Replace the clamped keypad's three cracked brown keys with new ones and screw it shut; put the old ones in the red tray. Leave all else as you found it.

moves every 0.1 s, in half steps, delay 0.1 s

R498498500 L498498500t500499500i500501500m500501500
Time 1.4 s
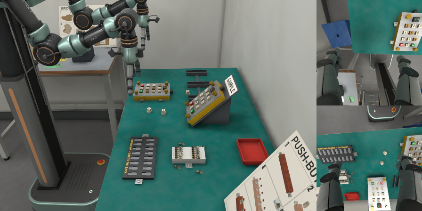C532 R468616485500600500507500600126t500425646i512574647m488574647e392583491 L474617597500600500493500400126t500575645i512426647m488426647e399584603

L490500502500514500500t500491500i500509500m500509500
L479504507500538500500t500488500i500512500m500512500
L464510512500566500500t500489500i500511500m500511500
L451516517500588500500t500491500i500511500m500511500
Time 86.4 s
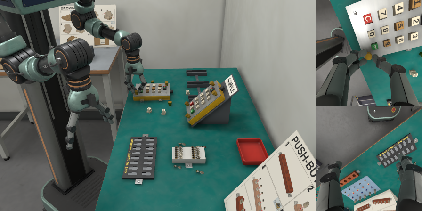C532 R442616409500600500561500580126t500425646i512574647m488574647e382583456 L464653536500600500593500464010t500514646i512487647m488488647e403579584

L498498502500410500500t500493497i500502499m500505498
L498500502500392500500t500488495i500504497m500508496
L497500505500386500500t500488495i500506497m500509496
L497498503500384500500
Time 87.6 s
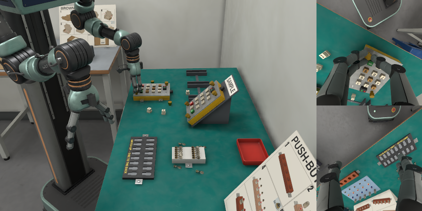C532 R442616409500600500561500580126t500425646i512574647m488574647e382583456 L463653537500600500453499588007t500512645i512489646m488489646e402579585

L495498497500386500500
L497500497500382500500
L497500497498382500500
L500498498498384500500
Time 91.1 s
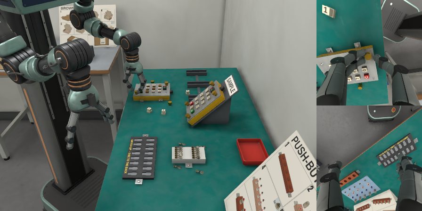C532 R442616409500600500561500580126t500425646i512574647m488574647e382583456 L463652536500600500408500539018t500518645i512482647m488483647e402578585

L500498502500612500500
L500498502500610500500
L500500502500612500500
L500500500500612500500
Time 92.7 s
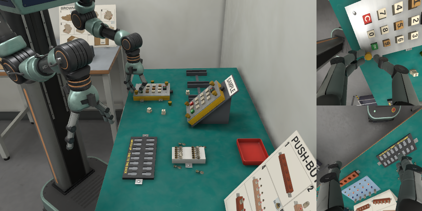C532 R442616409500600500561500580126t500425646i512574647m488574647e382583456 L464653536500600500592500460019t500518645i512482647m488483647e403579585

hold
Lt500496500i500505500m500505500
L498498500500498498500
Lt500496500i500505500m500505500
L498498500500496500500t500496500i500505500m500505500
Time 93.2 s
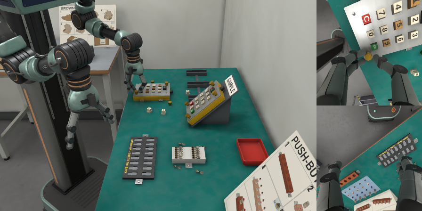C532 R442616409500600500561500580126t500425646i512574647m488574647e382583456 L464653536500600500592500460013t500516645i512485647m488485647e403579585

L498498500500492500500t500501500i500505500m500506500
L498498500500482500500t500499500i500501500m500501500
L498500502500448500500t500496498i500503498m500503498
L500500502500410500500t500491497i500504498m500505497
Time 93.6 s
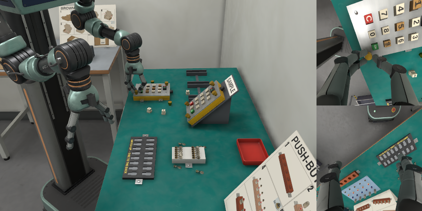C532 R442616409500600500561500580126t500425646i512574647m488574647e382583456 L464653536500600500594500467010t500516646i512488647m488488648e403579585

L498498502500390500500t500493497i500503498
L498498502500384500500i500504499
L497498503500384500500t500493497i500505498m500506497
L497498503500384500500m500507497
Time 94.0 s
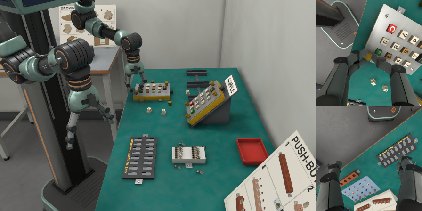C532 R442616409500600500561500580126t500425646i512574647m488574647e382583456 L464653536500600500591500541008t500513645i512488646m488488647e403579585

L496498501500382500500
L496498501500386500500
L496498501500384500500
L496498501500384500500
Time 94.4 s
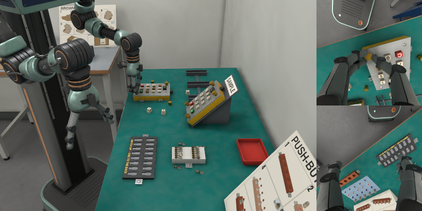C532 R442616409500600500561500580126t500425646i512574647m488574647e382583456 L464653536500600500528500596008t500513645i512489646m488488646e403579585

L496498499500384498500
L496498499500382498500
L496498499498384500500
L496498499498382500500
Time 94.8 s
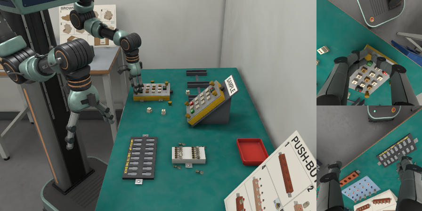C532 R442616409500600500561500580126t500425646i512574647m488574647e382583456 L463653536500600501444500583008t500513645i512489646m488488646e402578584

L498498498500384500500
L498498498500384500500
L498498498500384500500
L498498498500384500500
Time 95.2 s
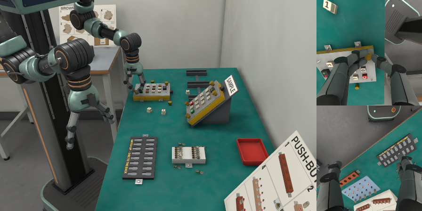C532 R442616409500600500561500580126t500425646i512574647m488574647e382583456 L463653536500600500401500510008t500513645i512489646m488488646e402579584

L500498498500382498500
L500498498500382498500
L500498498500386500500
L500498500500384500500
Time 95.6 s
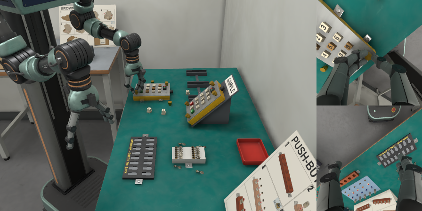C532 R442616409500600500561500580126t500425646i512574647m488574647e382583456 L463653536500600500429500430008t500513645i512489646m488488646e402579584

L500498500500386500500
L500498500500390500500
L500498500500388500500
L500498502500390498500
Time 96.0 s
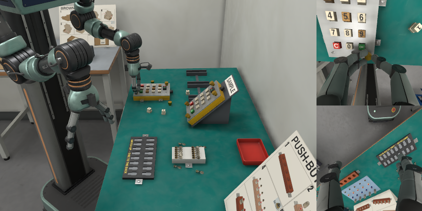C532 R442616409500600500561500580126t500425646i512574647m488574647e382583456 L464653535500600500505500400008t500513645i512489646m488488646e402579584

L500498502500422498500
L498498500500466500500
L498498500500494500500
hold
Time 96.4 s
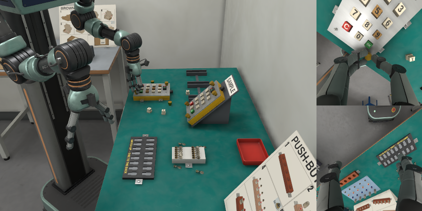C532 R442616409500600500561500580126t500425646i512574647m488574647e382583456 L464653536500600500558500418008t500513645i512489646m488488646e403579584

hold
Lt500497499i500502499m500503499
L498498500500502500500t500501500i500499500m500499500
L498498500500534500500t500502500i500498500m500498500
L498496498500578500500t500503500i500497500m500497500
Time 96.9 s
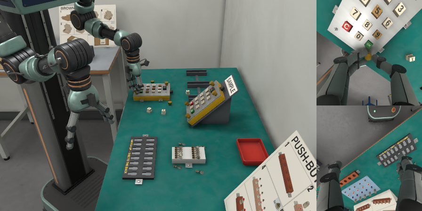C532 R442616409500600500561500580126t500425646i512574647m488574647e382583456 L464653536500600500555500416010t500514645i512488646m488487647e403579584

L496496499500606500500t500503500i500497500m500497500
L496496501500610500500t500502500
L496496501500614500500
L496498501500614500500i500498500m500499500
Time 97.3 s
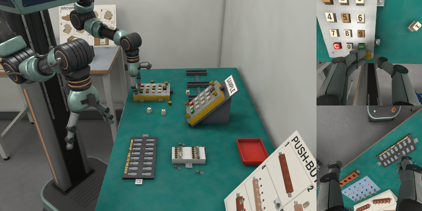C532 R442616409500600500561500580126t500425646i512574647m488574647e382583456 L463652535500600500482500402016t500517645i512485647m488484647e402579584

L497498503500612500500t500501500m500499500
L497498503500610500500m500499500
L497498503500610500500
L497500503500612500500
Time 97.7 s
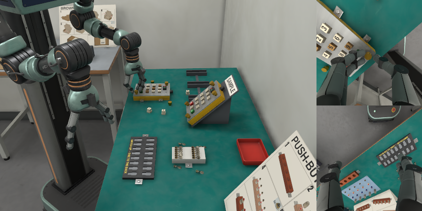C532 R442616409500600500561500580126t500425646i512574647m488574647e382583456 L463652536500600500414500448018t500518645i512483647m488483647e402579584

L498500502500612500500
L498498502500612500500
L498498502500614500500
L499498504500612500500
